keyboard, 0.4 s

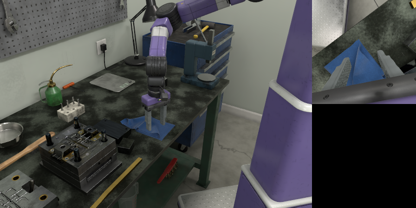R 6 667 968, 0 100 0, -81 0 -58, 60. Camera 734, 1 51 86, 100 -1 0

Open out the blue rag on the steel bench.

> d3 f9 s2 e1 x20
